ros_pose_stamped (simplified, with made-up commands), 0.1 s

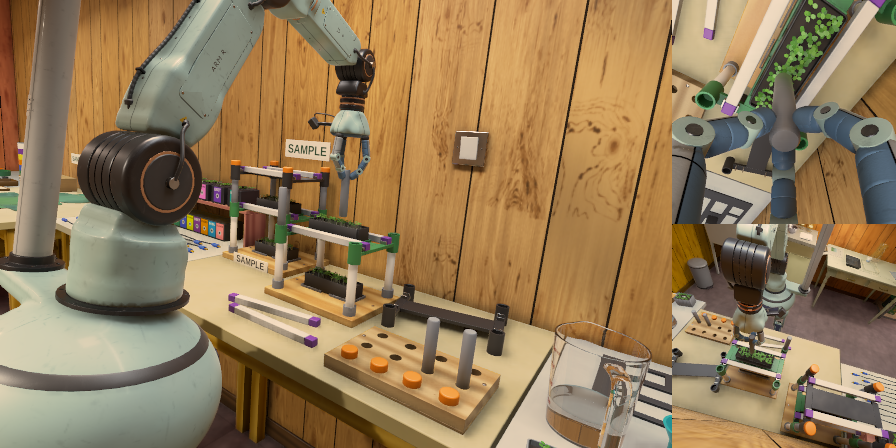R 507 50 328, 0 0 -100, 100 0 0, 14, tips 0 -15 145, 14 8 145, -13 7 145. Base. Camera -312 -557 401, 78 60 -19, 62 -78 8
pose: {position: {x: 0.5068, y: 0.0498, z: 0.3284}, orientation: {x: -0.706, y: -0.708, z: 0.001, w: 0.002}}
gripper: {position: 0.0140}
thumb: {thumb_x: 0.0000, thumb_y: -0.0149, thumb_z: 0.1450}
index: {index_x: 0.0136, index_y: 0.0078, index_z: 0.1451}
middle: {middle_x: -0.0127, middle_y: 0.0071, middle_z: 0.1450}
base: {forward: 0.0000, left: 0.0000, turn_left: 0.000}

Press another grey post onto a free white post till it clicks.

pose: {position: {x: 0.5357, y: 0.0926, z: 0.3293}, orientation: {x: -0.706, y: -0.708, z: -0.003, w: 0.002}}
gripper: {position: 0.0173}
thumb: {thumb_x: 0.0000, thumb_y: 0.0091, thumb_z: 0.1301}
index: {index_x: -0.0176, index_y: -0.0104, index_z: 0.1200}
middle: {middle_x: 0.0182, middle_y: -0.0107, middle_z: 0.1196}
base: {forward: -0.0001, left: 0.0000, turn_left: 0.000}
